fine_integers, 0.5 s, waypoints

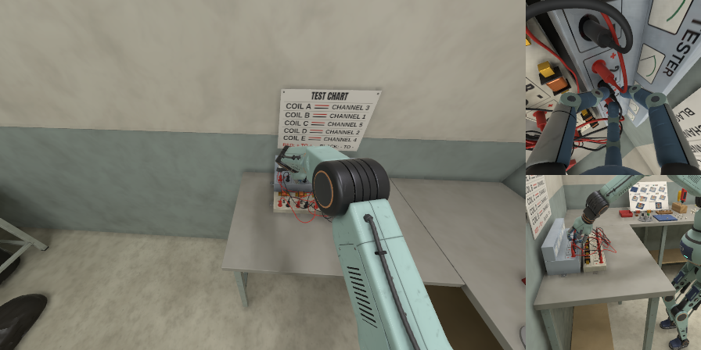R 720 47 114, 49 -42 -76, 58 -50 65, 19, tips 0 -15 147, 16 10 148, -16 9 148. Base. Camera 56 215 691, 75 5 -66, 6 -100 0
72045,4732,11414,22495,10338,3752,1885,0,-1517,14655,1616,1002,14784,-1564,909,14771,0,0,0

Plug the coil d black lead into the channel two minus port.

71678,5015,12708,22502,10344,3750,4673,0,-3022,14657,2638,1527,14689,-3152,1846,14675,-7,-5,-2
